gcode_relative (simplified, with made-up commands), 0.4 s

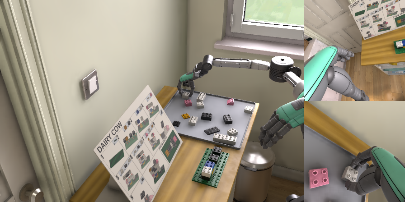R 524 -675 23, 0 0 -100, 86 -51 0, 29, tips 15 23 125, 23 67 126, 6 67 126, -10 40 66, -21 39 59. L 349 95 346, 0 0 -100, -100 0 0, 96, tips 15 12 123, 21 -106 124, 4 -106 125, -13 -107 122, -28 -104 102. Base. Camera 691 751 909, 1 -84 -54, -100 2 -5

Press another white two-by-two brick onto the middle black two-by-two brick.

T1 G91 G1 X-2.7 Y21.9 Z34.6 A0.0 B0.0 C0.0 S13.1
T1 M100 (thumb) 0.8 8.6 -2.9
T1 M100 (index) -0.2 -2.0 -1.9
T1 M100 (middle) -0.4 -1.5 -1.9
T1 M100 (ring) 0.0 -0.5 -2.9
T1 M100 (little) 0.3 0.0 -2.5
